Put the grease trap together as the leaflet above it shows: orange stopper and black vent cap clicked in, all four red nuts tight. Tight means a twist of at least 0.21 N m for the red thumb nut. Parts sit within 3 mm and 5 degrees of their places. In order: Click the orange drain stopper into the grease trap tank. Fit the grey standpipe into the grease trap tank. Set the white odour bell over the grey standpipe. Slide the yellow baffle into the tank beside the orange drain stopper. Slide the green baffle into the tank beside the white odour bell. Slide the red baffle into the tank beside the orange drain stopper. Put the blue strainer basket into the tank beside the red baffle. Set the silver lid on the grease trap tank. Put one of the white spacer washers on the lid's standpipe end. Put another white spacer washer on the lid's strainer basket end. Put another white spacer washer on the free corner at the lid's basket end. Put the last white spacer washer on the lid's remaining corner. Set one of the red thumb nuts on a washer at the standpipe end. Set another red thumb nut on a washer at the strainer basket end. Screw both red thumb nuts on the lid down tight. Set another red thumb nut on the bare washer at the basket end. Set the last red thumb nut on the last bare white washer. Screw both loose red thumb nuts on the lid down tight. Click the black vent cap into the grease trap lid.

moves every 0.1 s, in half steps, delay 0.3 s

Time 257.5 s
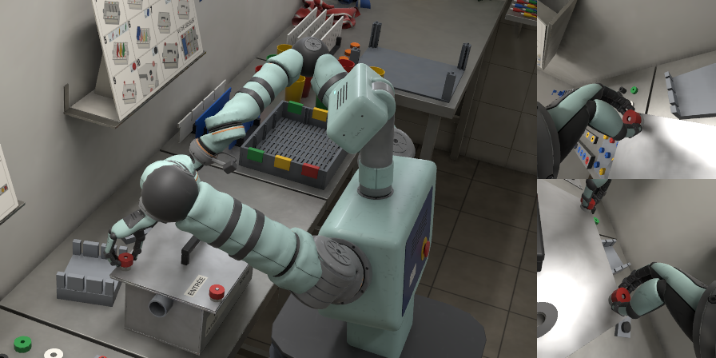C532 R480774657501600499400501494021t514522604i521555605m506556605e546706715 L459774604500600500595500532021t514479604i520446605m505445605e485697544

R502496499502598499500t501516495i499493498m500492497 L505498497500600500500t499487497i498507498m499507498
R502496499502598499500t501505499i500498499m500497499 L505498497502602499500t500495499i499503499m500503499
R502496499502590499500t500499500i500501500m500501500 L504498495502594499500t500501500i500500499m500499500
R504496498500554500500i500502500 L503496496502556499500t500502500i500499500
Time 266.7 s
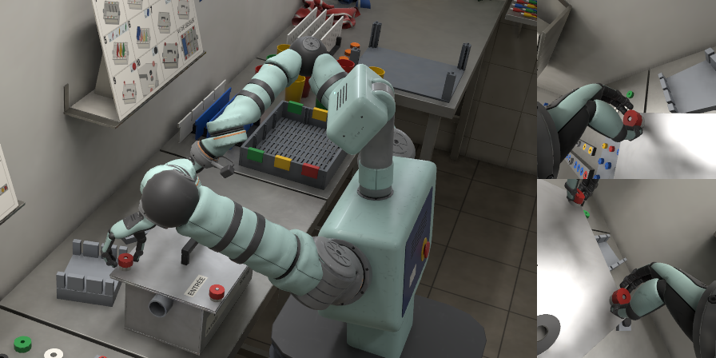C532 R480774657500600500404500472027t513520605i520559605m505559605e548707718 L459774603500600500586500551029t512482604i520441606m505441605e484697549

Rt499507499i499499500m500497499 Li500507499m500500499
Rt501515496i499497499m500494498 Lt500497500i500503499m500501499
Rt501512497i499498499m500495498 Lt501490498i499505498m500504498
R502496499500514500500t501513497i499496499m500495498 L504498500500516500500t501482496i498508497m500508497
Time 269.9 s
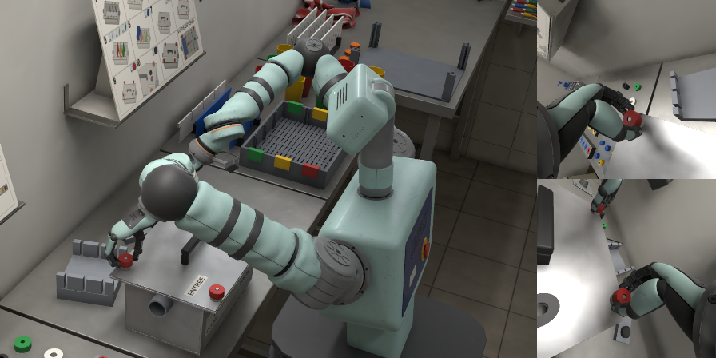C532 R480774657501600500402500480022t513522604i520556605m505557605e547707717 L459774604500600500590500544026t512483605i520445606m505443605e484698547

R502496499503592501500 L504498498500594500500t500481495i499509497m499510497
R502496499502590499500t501513497i499495499m500493498 L504498498502594499500t499489497i499505498m500506498
R503496501500590500500t500502500i499499500m500499500 L505498497501594497500t499499500i499500500m500501500e521520432
R503496501500576500500t500499500i500501500m500501500 L504496498502578499500t499502500i500499500m500499500
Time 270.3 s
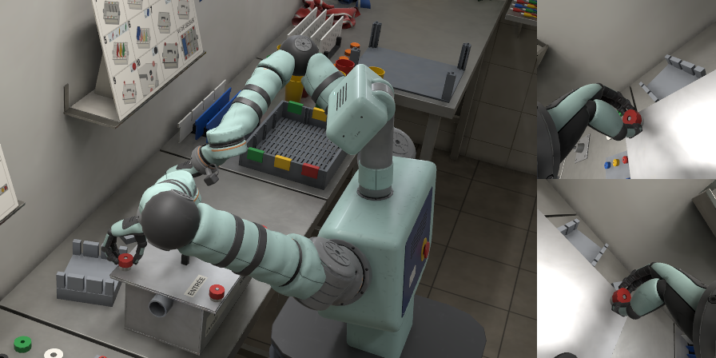C532 R480774657500600499412500547022t513521604i521555605m505557605e538702705 L459774604499600499596500474021t514479604i520446605m505445605e487701529

R504496500502540499500t500499500i500502500m500501500 L502496499503540501500t499503500i500499500m500499499
R504498500502502499500t501498500i500503500m500502500 L504498498500502500500t499503500i500498500m500498499
R505498502500474500500t501497500i500503500m500502499 L503498501500472500500t499503500i500498500m500497500
R504498503500448500500t500496500i500504500m500503499 L503496501500444500500t500504500i499497500m500496500
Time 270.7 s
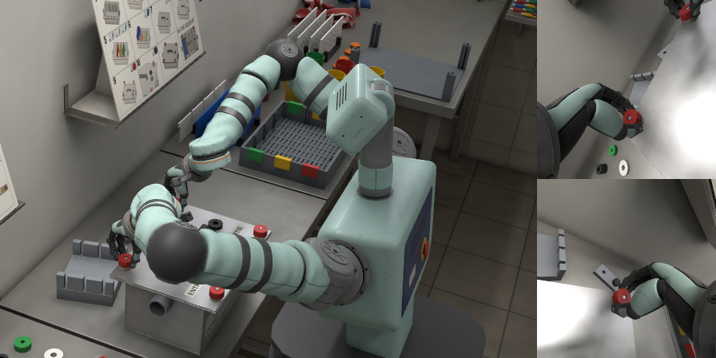C532 R480774657500600500447500585026t512520605i521557605m506559606e532700694 L460774604500600500569501428025t515481604i520444605m505444605e490704518

R503498501500420500500m500503499 L501496502499418498500t500501500m500497500
R503496501500404500500m500502500 L499498503500400500500i499498500e478472586
R503496501498396501500 L500496504498392501500i500496500m500498500
R504498503498396501500t500506500i499496500m500496500 L501496502498392501500t499495500i501505500m500504500
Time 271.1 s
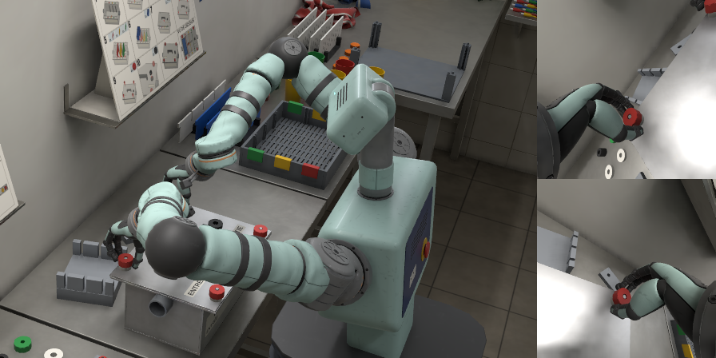C532 R480774657500600500425500566032t513517605i521561605m506562605e534700698 L460774603500600500588500452032t514484604i520440606m505440605e489703521

R504498503499396498500m500495500 L503496501498392501500
R502496499498412501500t500506500i500496500m500495500 L502496499498408501500t499495500
R499494498497454504500t500505500i500496500m500495500 L502496499498452501500t500501500i500506499m500504500
R499496498498486501500t500500499i500496500m500495500 L501498497500486500500i500506500m500504500
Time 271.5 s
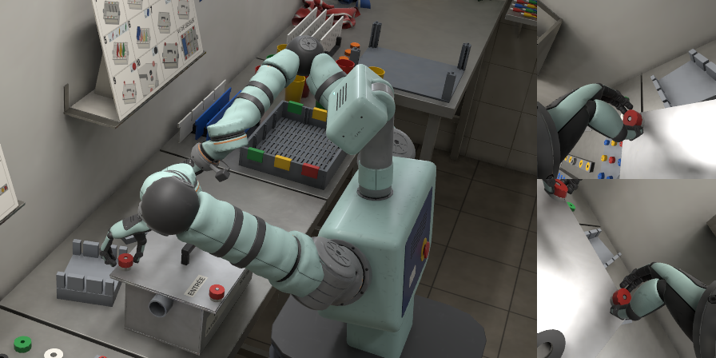C532 R480775657501600501400501493030t513518605i520560605m506561605e544705713 L459774604500600501595500531030t513483604i520440606m505440605e485698541

Ri500496500m499500500 L502498495500498500500t501497500i500502500m500501500
Rt499504499i499500500m500499500 Lt501488498i499504499m500503499
R502498499500516500500t500513497i499498499m500496498 L503498501500516500500t501482496i499505498m500505498
R503498501500552500500t501521495i499494498m500492497 L503498501500552500500t501485497i499504498m500504498
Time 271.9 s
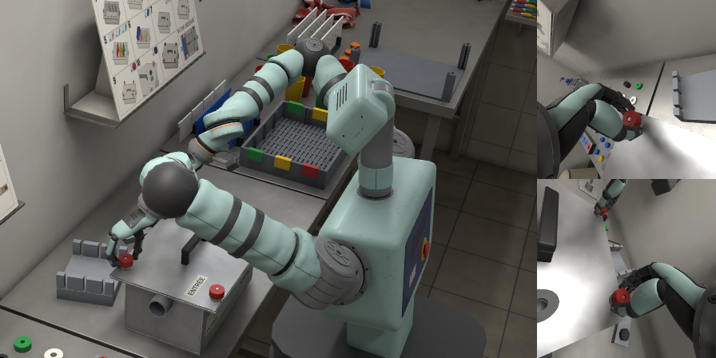C532 R480774657500600500407500463024t514519605i520555605m505556606e549708719 L459774603500600500580500560025t512483605i521447606m505444605e484697551

R503496501500580500500t501523493i499491497m499490496 L502498499500582500500t501485497i499506498m500505498
R500496500502590499500t501521494 L502498499500592500500i499507498
R500496500502592499500t501519494i499490497 L502498499500594500500t501484496i498508498m499506498
R500496500500592500500 L502498499500594500500t501482495i498510497m499507497
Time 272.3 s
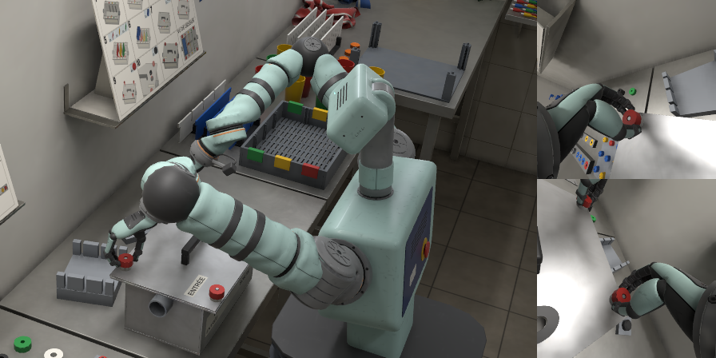C532 R480774657500600499401500488021t514522604i520556605m506557605e547707717 L459774604500600500593500536023t512480604i520445605m506444605e485697547

R501496502500592500500t500512497i499495499m500494498 L504498500500594500500t500489497i499506498m500504498
R501496502501592502500t500502500i499500500m500499500 L504498498501596497500t500498500i500501500m501500500
R503496501503576501500t500499500i500501500m500501500 L504498498502580499500t500501500i501499500m501499500
R504496500502538499500i500502500m500502500 L502496499503540501500t500503500i500499500m500499500
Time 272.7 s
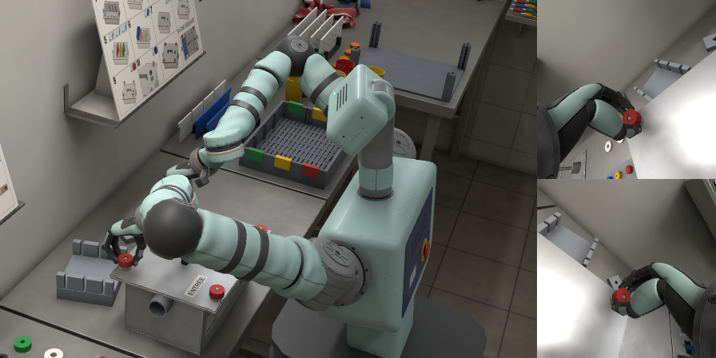C532 R480774657500600499417501555021t514522604i520555605m505556605e538702705 L460774604500600499594500466022t513480604i520445605m505445605e487700529

R505498502500502500500t501499500i500503500m500502500 L503498501500502500500t499503500i500499500m500498500
R505498504500472500500t501498500i500503500m500502500 L504498503500472500500t499503500i500498500m500497500
R504496503500446500500t500495500i500505500m500504500 L504496503500446500500t500503500i500494499m500495500
R503498501500420500500 L503496501500418500500e482476559
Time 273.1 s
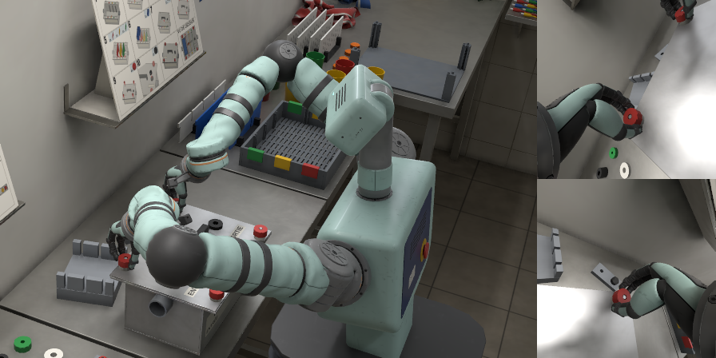C532 R480774657500600500446500584025t513520605i520558605m505559606e532700694 L459774603500600500571500430027t513482605i521442606m505443605e490704519

R503498501499402498500 L501496502500398500500t500501500i499497500
R504498503499396498500 L500496504498392501500
R504498503498394501500t499507500i500496501m501494500 L500498504498392501500t500494500i499504500m500504500
R503498501498394501500i500496501 L500498500498392501500i500505500
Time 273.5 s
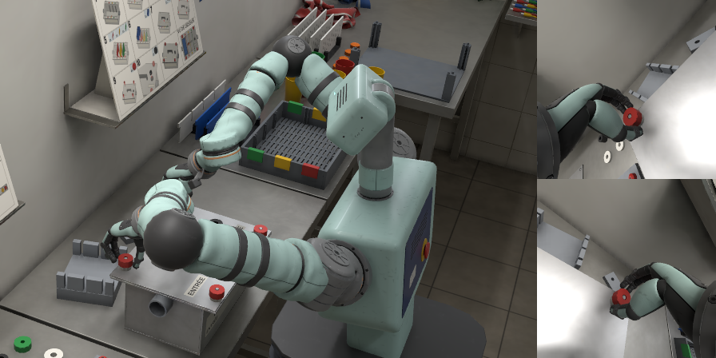C532 R480774657500600500414500551033t513516605i520562605m505563606e536700701 L460774603500600501595500470034t513484605i521438605m506438605e488702525

R502496499498412501500i500495500m500494500 L502496499498408501500t500494500i500505500m500504500
R501494497498454501500t500501499i500492499m500494499 L504496498498450501500t501500500i500505500m500504500
R501496497498486501500m500499499 Lt501501500i500505500m500504501
Rt500507498i499496499m500497498 Li500505500m500499500
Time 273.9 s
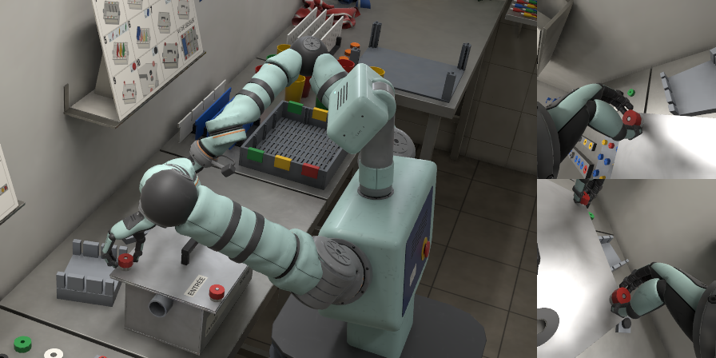C532 R480774657501600501403501475026t513520605i520559606m506558606e547706716 L459774604500600500587500549028t512481605i520441605m505441605e484698546

Rt501517496i499494498m500494498 Lt500495499i500501499m500500499
R504496498t502521494i499493497m500492497 Lt501486497i499503499m500504498
Rt502522493i499491497m500492497 Lt501482496i499505498m500507498
Rm499491497 Lt501487497i499505499m500505499
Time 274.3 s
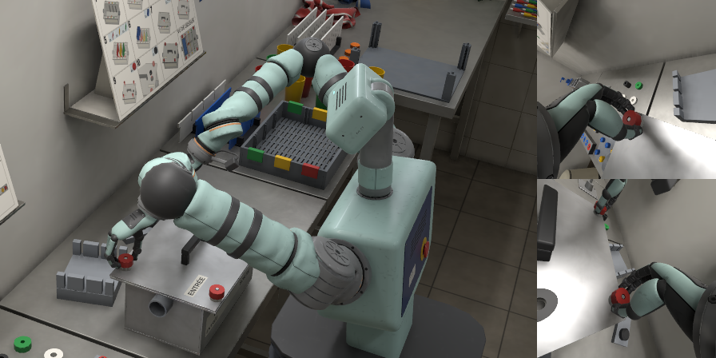C532 R480774657500600500407500463023t512521604i520556605m505556605e549708719 L459774604500600500580500560026t513482605i520445606m506442605e484698551

Lt501486496i499507498m499506498
Ri498490497 Lm499507498
Lt501485496
Lt501483495i499508498m500508497
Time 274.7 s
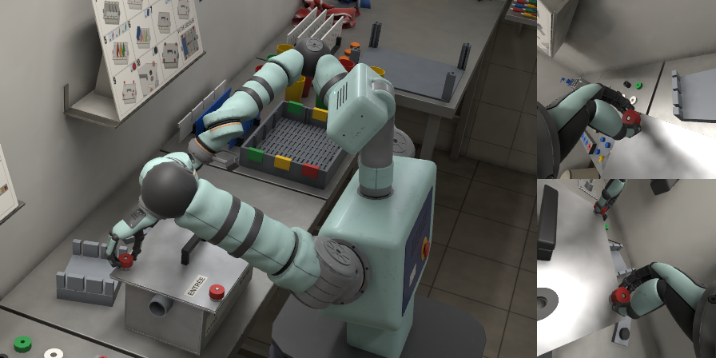C532 R480774657500600500407500463021t513522604i520557605m505556605e549708719 L459774604500600499580501560022t513479604i520445605m506443605e484698551

R501496497500502500500 L503496496502502499500t501482495
R503496496500532500500 L504496498502532499500t501480494i499509497m500509496
R504496498500570500500 L504496498500570500500
R503496496500588500500 L504496498500590500500t501481494
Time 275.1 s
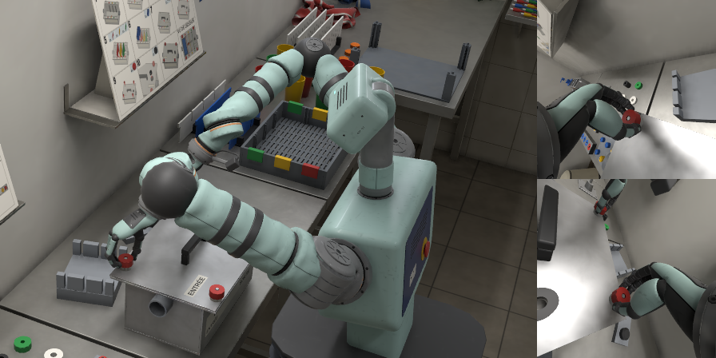C532 R480774657500600500407500463021t512522604i520557605m505556605e549708719 L459774604500600500580500559022t513479604i520445605m505443605e484698551

R503496496502592499500 L504496498500594500500
R501496497502592499500 L504496498502596499500
R502496499501592502500t503517495i499491498m500492497 L504496498502596499500t500484495i498507498m500508497
R502496499501592502500t501507498i500496499m500497499 L504496498502596499500t500493498i499503499m500503499
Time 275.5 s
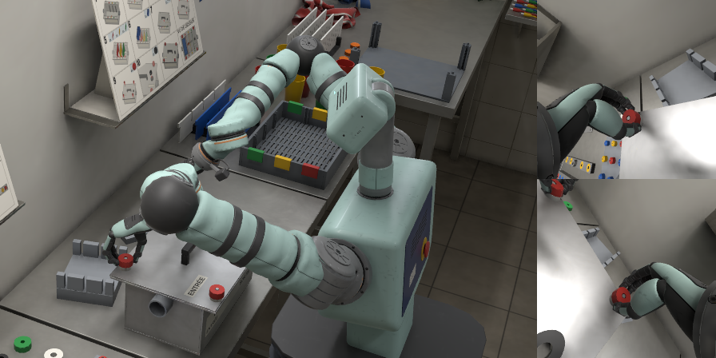C532 R480775657500600499401501514021t511523604i520557605m504556605e545705714 L460774604500600499599500511021t513478604i521446605m505443604e485698541

R502496499502590499500t500499500i500501500m500501500 L504496498502592499500t500501500i501500500m500499500
R504496500502560499500m500501500 L502496499503560501500t500502500i500499500e513510468
R504496500t501499500i500502500m500502500 Lt499502500i500499500m500499500
R504496503500486500500t501498500i500502500m500501500 L504496503500486500500t499502500i500498500m500498500
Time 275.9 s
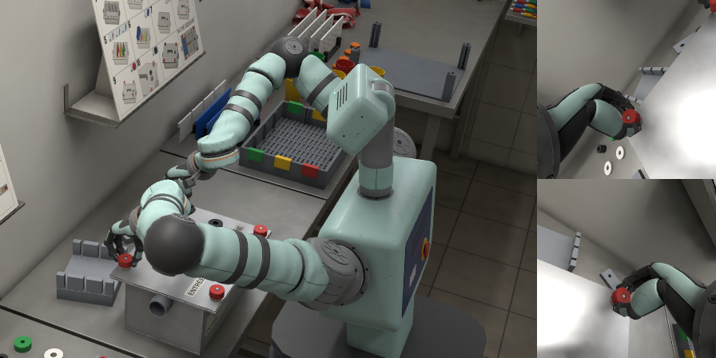C532 R480774657500600499440500580023t510521604i520557605m504557605e533700695 L460774604501600499576499435023t514478604i520444605m505442605e490704520

R504498503500460500500t501495500i500505500m500504500 L504496503500460500500t499504500i500496500m500496500
R504498503500434500500t501495500m500505499 L503498501500430500500
R503498501500410500500t501497500i500502500m501503499 L501498502498406501500m500499500
R503498501500398500500m501501500 L500496504498396501500i500498500
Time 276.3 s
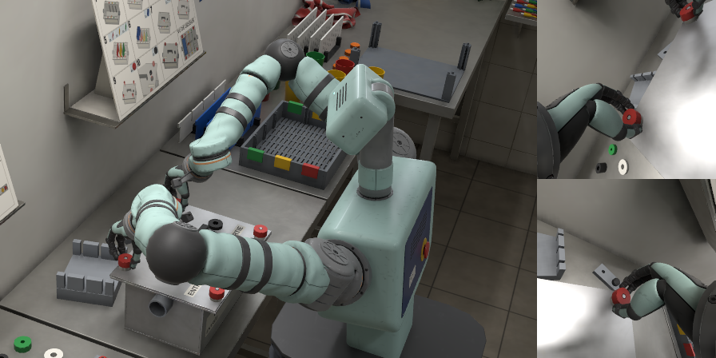C532 R480774657500600500436500577028t511519604i520560605m504560606e533700696 L460774604500600500579500439028t514481604i521442605m505440605e490703520

R504498503499396498500t501502500i500498500m501499500 L502496504498392501500t499498500i499502500m500501501e482474607
R504496503497396499500t501505500i500495500m500496500 L501496502498390501500t500494500i499505500m500504501
R503496501498398501500i500495500m500495500 L502496499498394501500m500504500
R500496500498430501500t500504500i500495500m500495500 L504496498498430501500t500498500i500505500m500505500
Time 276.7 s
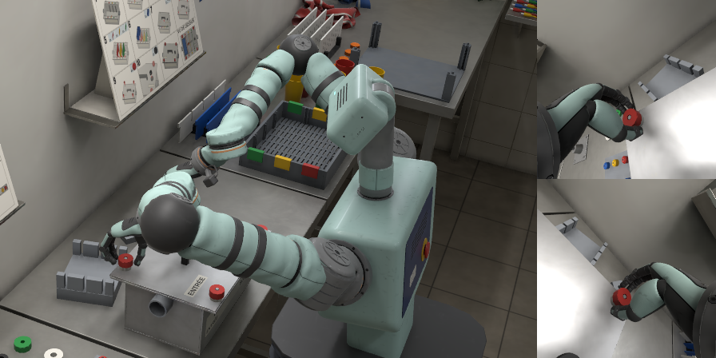C532 R480774657501600501403500523034t512516604i520562605m505563605e540702707 L460775604501600500600499501032t513484604i521439605m505439605e486700533

R499496498498472501500t500503500i500501500m500495500 L504498498498472501500t500501500i500505500m500506500
Rt500501500i500498500m500499500 L503498496t500497500i500501500m500502500
Rt500509498i499495499m500497499 Lt501489498i499504499m500505498
R504496498500504500500t501511498i499494499 L504498498500504500500t502481495i499507497m499508496
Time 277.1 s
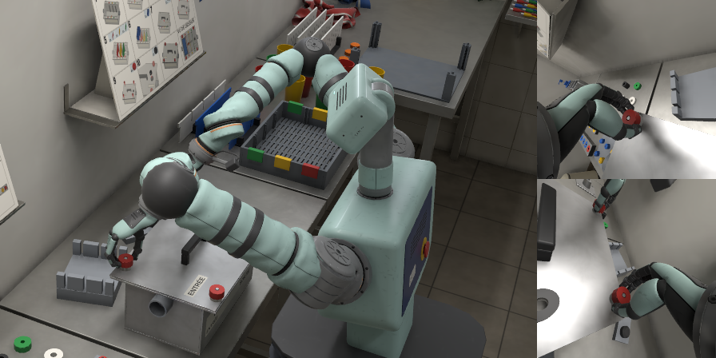C532 R480774657500600500407500463025t513520604i520558606m505557605e549708719 L459774604500600500580500560024t513480605i520444606m506442606e484697551

R502498499500532500500t501510498 L502498499500534500500t502480494i499509497m499509496
R499498498500570500500t501511497i499495498m500496498 L501496497500570500500t501481494i499510497m499510496
R499496498500590500500t501512497i499494498m500494498 L503496496502590499500t500486496i499507498m500508497
R499496498501592502500 L503496496502596499500t500484495i498508498
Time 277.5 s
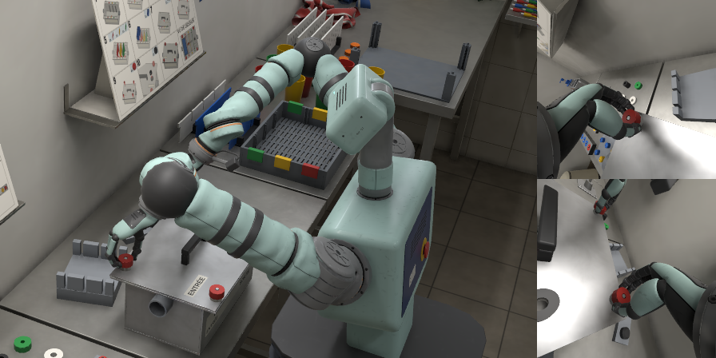C532 R480774657501600500404500472023t513522604i520557605m505558605e548707718 L460774604500600499586500551021t513478604i520445605m505444605e484697549

R499496498501592502500t501515496i499492498m499493498 L504496498500596500500t500482495i498509498m500509497
R500496500500592500500t501514496i499493499 L504496498500596500500t499484495i499508498m500508497
R500496500500594500500t501506499i500498500m500498500 L504498498502596499500t499493499i500504499m500504499
R502496499502590499500t501500500i500501500m501501500 L504498498502594499500t500501500i500500499m500500499
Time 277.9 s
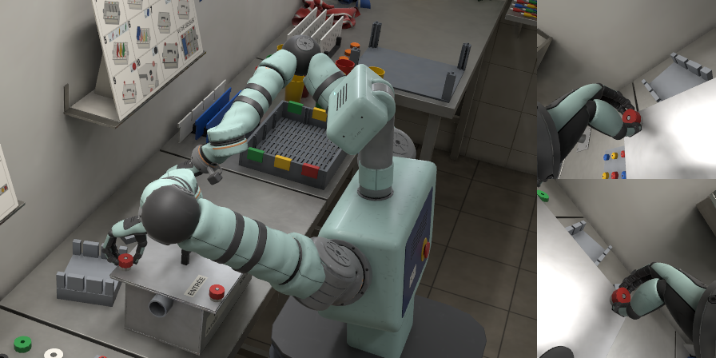C532 R480774657500600499409500540022t512521604i520556605m505556605e539702706 L460774604500600499598500483021t514478604i520445605m505444605e487700531

R503496501502558499500t501499500i500502500m501502500 L502496499503562501500t500502500i500499500m500499500
R503498501t501499500i500503500m500502500 L502496499503520501500t500502500i500499500m500499500
R505498502500486500500t500498500i500503500m500502500 L503496501500486500500t499502500i500498500m500498500
R505498502500460500500t500497500i500504500m500503500 L504496503500460500500t499504500i500496500m500495500
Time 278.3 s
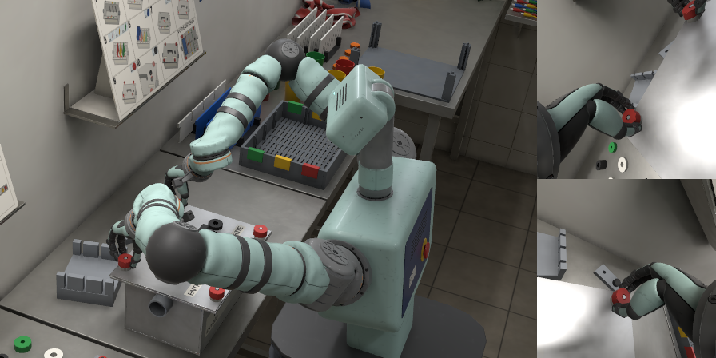C532 R480774657500600500448500585025t512520604i520557605m506558605e532700693 L460775604500600500569500428024t515480605i520443605m505442605e490705518

R503498501500432500500 L504496503500430500500t499504500i499495500m500496500e485480549
R501498502500408500500m500502500 L501496502499404498500t499503500
R504496503498398501500i500501500 L499496503498394501500t499501500
R504496503497394499500t500502500i500499500m500498500 L500498504498392501500t499497500i500502500m500502500
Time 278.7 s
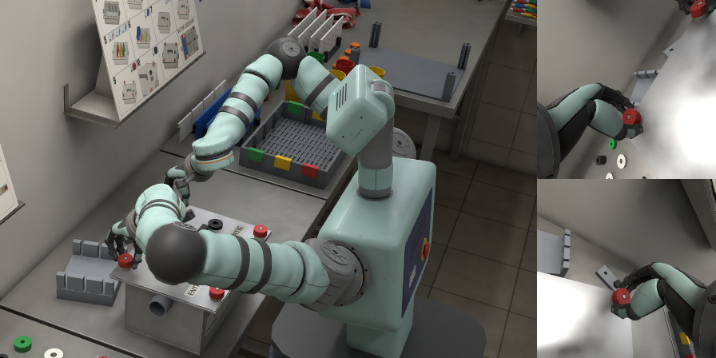C532 R480774657500600500426500567031t512518604i520561605m506561605e535700699 L460774603500600501587500451031t514483605i520439605m505438605e489703523

R503498501499392498500t500505500i500495500m500494500 L501498502498390501500t499494500i500505500m500505500
R502498499500396500500 L502496499498392501500i500505500m500505500
R500496500498430501500t500505500i500495500m500494500 L504496498498428501500t500495500i500506500m500505500
R499494498496474502500t500499500i500499500m500499499 L502498499498472501500t501500500i500506500m500505500
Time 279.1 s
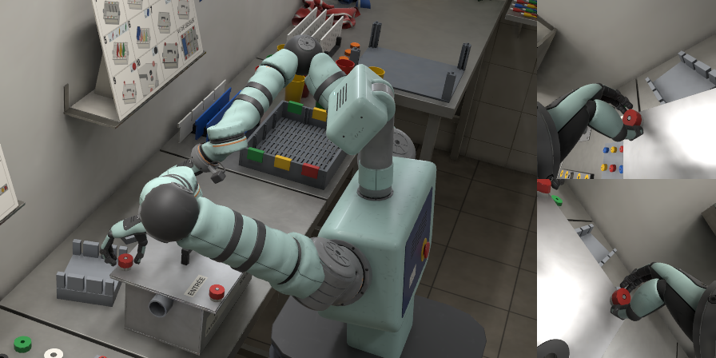C532 R480775657501600501400501493029t512519604i520560605m506560605e546705715 L459774604500600501595500531029t513482605i520440605m505439605e484698543

Rt500507498i499497499m500497498 Li500506500m500501500
R503496496t501515496i499494498m499494497 Lt502492498i500503499m500504498
R504496498500502500500t502522493i499491497m499491496 L504498498500504500500t502483496i499505498m500506497
R504496498500532500500i499492498 L502498499500534500500t502480495i499506498m500507497
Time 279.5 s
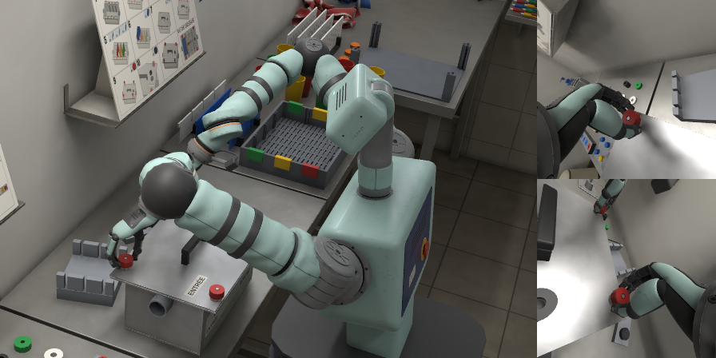C532 R480774657500600500407500463025t513519605i520557605m506557605e549708719 L459774604499600500580501560025t512481605i520445606m505443606e484698551

R503496496500570500500t502520494i499491498m500491497 L502496499500570500500t502484496m500506498
R500496496500590500500 L501496497500590500500t502483495i499507497m500507497
R501496497500594500500 L501498497502596499500t503482494i499508497m500508497
R501496497501596502500t504519494 L502498499502596499500t502480494i498509497m500509497
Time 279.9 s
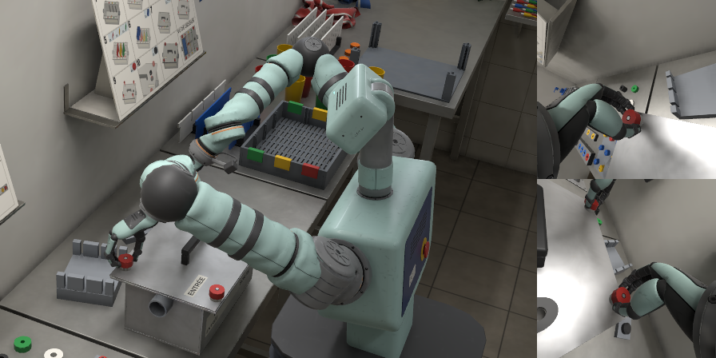C532 R480775657501600499401500488021t512522604i520557605m505556605e547706716 L460774604499600500593501536022t512479604i520444606m505443605e484698545

R499496498503596501500t504516495i499492497m500492497 L502496499500596500500t502482495i499508498m500507498
R500496500502594499500t502507498i499497499m500497499 L504496498500596500500t500493498i499504499m500503499
R502496499500592500500t501500500i500501500m500501500 L504496500502594499500t500501500i501500500m500499500
R502496499500562500500t500499500i500502500m500502500 L503496501502562499500t500502500i500499500e511512469
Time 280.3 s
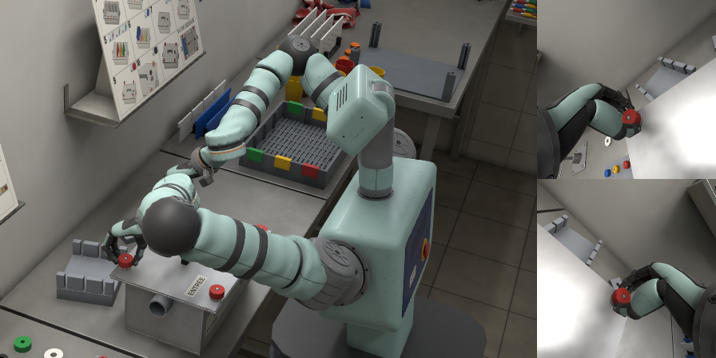C532 R480775657500600500418500557021t511522604i520556605m505556605e537701702 L460774604500600499593500464022t513479604i520444605m505444605e488702526

Rt501499500i500502500m500502500 Lt500502500i500499500m500499500
R505496502500486500500t501498500i500503500m500502500 L504496503500484500500t499502500i500498500m500498500
R504498503500460500500t501496500i500505500m500504500 L504496503500458500500t499504500i500496500m500496500
R503498501500432500500t501496500m500504500 L503496501500430500500
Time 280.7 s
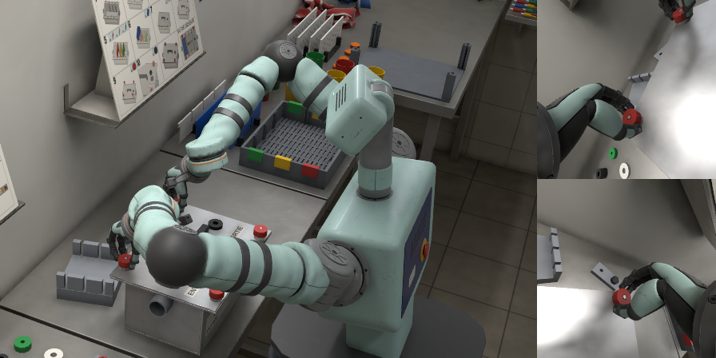C532 R480774657500600500451500587026t510520604i520558605m505559605e531700693 L460774604500600500568500427026t513481604i521442605m505442605e490705518

R503498501500408500500t502497500 L501498502500406500500e479472572
R504496503500396500500m500501500 L499498503500394500500t500501500
R504498503498394501500t501502500i500499500m500498500 L499496503498390501500t501497500i499502500m500502500
R503498501498392501500t501505500i500496500m500495500 L501496502498390501500t501494500i499505500m500505500
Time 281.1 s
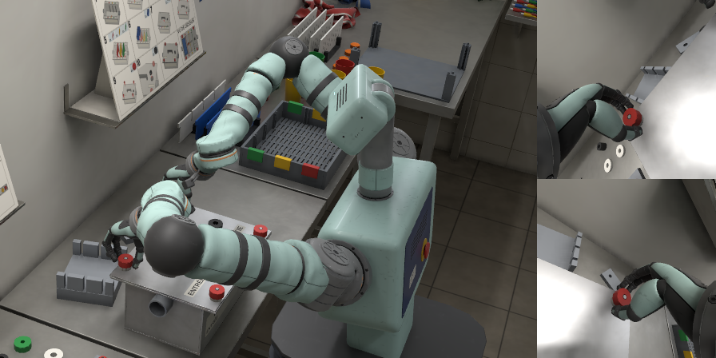C532 R480774657501600500421500561033t511517604i520562605m505562605e535700698 L460774603501600500591499460033t512484604i521439605m505438605e489703523

R503498501500394500500 L502498499498392501500i500505500
R500494500498430501500i500496500m500495500 L504498498498426501500t500501500i500505500m500505500
R499494498496474502500t500503500i500496500m500495500 L504498498498472501500t500502500i500505500m500505500
Rt499498500i500496500m500495500 Li500505500m500501500
